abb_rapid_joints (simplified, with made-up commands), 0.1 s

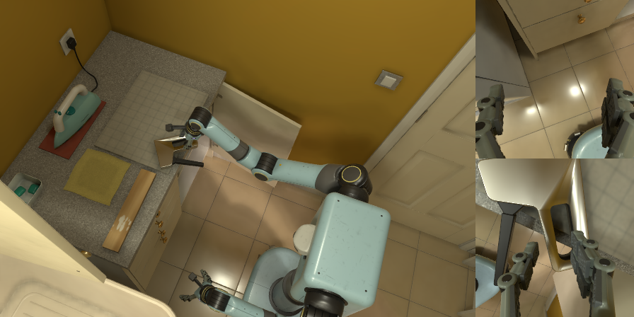R joints 60 3 68 2 -108 148, 680 -272 993, 29 -2 -96, 48 -86 16, 40. L joints -6 -1 112 10 -70 156, 448 196 721, 54 -18 -82, -38 -92 -5, 104. Torso joints 414. Camera 315 438 2403, 9 -45 -89, -93 -35 9
T_ROB_R: MoveAbsJ [59.9,3.2,68.2,1.5,-108.4,147.9], v10, fine, tool0;
T_ROB_R: g_MoveTo 39.8;
T_ROB_L: MoveAbsJ [-6.3,-1.1,111.6,10.0,-69.6,155.6], v10, fine, tool0;
T_ROB_L: g_MoveTo 104.0;
Set_torso [414.0];

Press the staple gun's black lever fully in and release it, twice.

T_ROB_R: MoveAbsJ [68.1,10.3,52.7,12.4,-106.9,138.7], v800, fine, tool0;
